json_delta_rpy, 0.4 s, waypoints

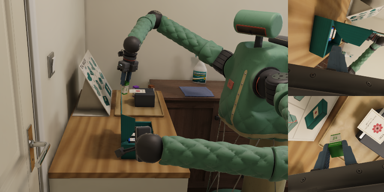R 688 -209 158, 13 -10 -99, -82 -57 -5, 28. L 765 376 124, -8 -93 -37, -3 -37 93, 0. Camera 1033 1337 647, -27 -90 -33, -96 27 4

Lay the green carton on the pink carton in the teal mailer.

{"right": {"position": {"x": 0.1, "y": 146.8, "z": -5.4}, "rotation": {"roll": -7.4, "pitch": -7.1, "yaw": 13.7}, "grip": 0.24}, "left": {"position": {"x": -0.2, "y": -0.2, "z": 0.0}}}
